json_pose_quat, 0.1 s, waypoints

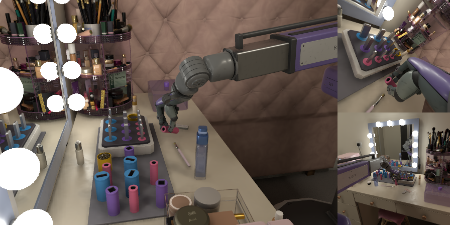R 710 -21 64, -6 -4 -100, 52 -85 0, 14, tips 14 32 122, 23 62 123, 6 61 122, -8 28 66, -17 30 57. Camera 816 745 447, -13 -91 -40, -99 14 0
{"arm": {"position": [0.710, -0.021, 0.064], "rotation": [0.011, 0.962, 0.271, -0.035], "gripper": 0.014, "thumb": [0.014, 0.032, 0.122], "index": [0.023, 0.062, 0.123], "middle": [0.006, 0.061, 0.122], "ring": [-0.008, 0.028, 0.066], "little": [-0.017, 0.030, 0.057]}}

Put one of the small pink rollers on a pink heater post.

{"arm": {"position": [0.713, -0.009, 0.065], "rotation": [-0.004, 0.957, 0.289, 0.016], "gripper": 0.001, "thumb": [0.018, 0.052, 0.114], "index": [0.022, 0.053, 0.121], "middle": [0.005, 0.053, 0.119], "ring": [-0.008, 0.028, 0.064], "little": [-0.016, 0.031, 0.058]}}
